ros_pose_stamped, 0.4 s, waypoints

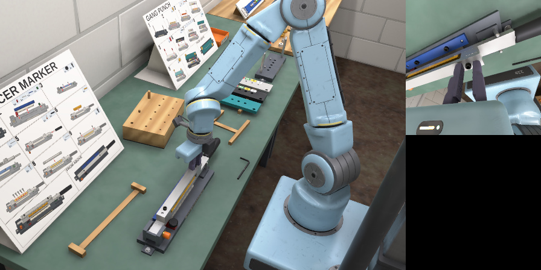R 400 69 947, 0 0 -100, -19 -98 0, 17. Base. Camera 85 862 1717, 28 -73 -62, -90 -42 9
pose: {position: {x: 0.3997, y: 0.0691, z: 0.9470}, orientation: {x: 0.995, y: -0.096, z: -0.001, w: 0.000}}
gripper: {position: 0.0165}
base: {forward: 0.0000, left: 0.0000, turn_left: 0.000}

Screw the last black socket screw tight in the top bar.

pose: {position: {x: 0.4038, y: 0.0719, z: 0.9462}, orientation: {x: 0.981, y: 0.194, z: 0.001, w: 0.001}}
base: {forward: 0.0000, left: 0.0003, turn_left: 0.000}
